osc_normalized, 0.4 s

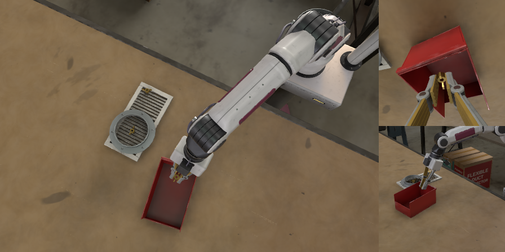R 704 -249 114, 38 -13 -91, 8 99 -10, 15. Camera 751 -194 985, -23 -11 -97, -45 89 1

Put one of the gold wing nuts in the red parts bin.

[0.163, -0.054, -0.373, 0.000, 0.000, 0.000, 1.00]
